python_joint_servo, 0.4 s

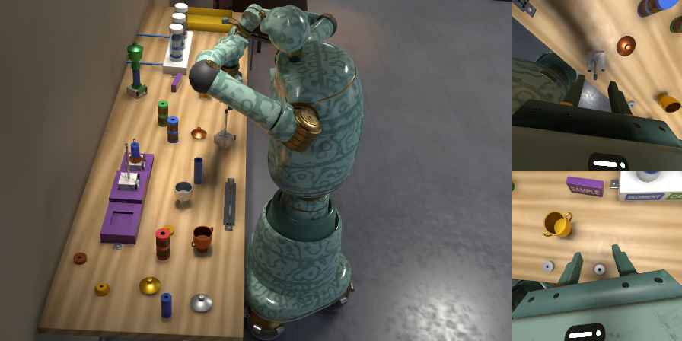R joints 109 125 -94 128 -106 74 -33, 340 -497 117, 49 13 -86, 26 -97 0, 54. L joints 128 -3 -94 109 140 -93 -11, 321 -80 173, 0 0 -100, 54 -84 0, 44. Torso joints 225. Base. Camera 314 1604 1259, -6 -77 -63, -100 0 9
right.servo_j([1.902, 2.175, -1.643, 2.243, -1.859, 1.294, -0.577])
right.gripper.move(0.054)
left.servo_j([2.237, -0.050, -1.637, 1.900, 2.446, -1.627, -0.194])
left.gripper.move(0.044)
torso.move(0.225)
base.move(0.000, 0.000, 0.000)

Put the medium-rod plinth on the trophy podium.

right.servo_j([1.902, 2.177, -1.642, 2.244, -1.858, 1.294, -0.579])
left.servo_j([2.145, -0.074, -1.715, 1.945, 2.288, -1.544, -0.148])
left.gripper.move(0.040)
